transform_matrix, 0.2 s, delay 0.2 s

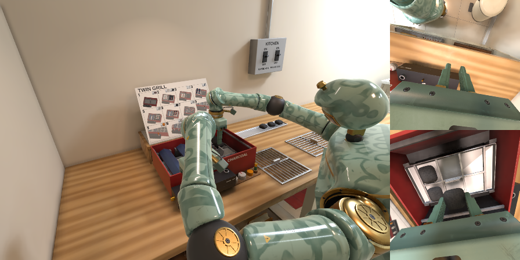R 629 -99 144, -1 0 -100, -88 47 1, 46. L 479 264 180, 0 -1 -100, 48 88 -1, 21. Base. Camera 210 653 606, 53 -73 -43, -82 -57 -4
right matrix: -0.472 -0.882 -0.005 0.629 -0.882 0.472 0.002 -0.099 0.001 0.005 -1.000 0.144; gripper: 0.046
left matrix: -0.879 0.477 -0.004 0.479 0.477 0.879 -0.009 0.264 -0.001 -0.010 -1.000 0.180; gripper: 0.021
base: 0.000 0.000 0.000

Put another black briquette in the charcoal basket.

right matrix: -0.471 -0.882 -0.001 0.632 -0.882 0.471 0.005 -0.094 -0.004 0.003 -1.000 0.114; gripper: 0.036
left matrix: -0.879 0.477 -0.004 0.478 0.477 0.879 -0.009 0.263 -0.001 -0.010 -1.000 0.180
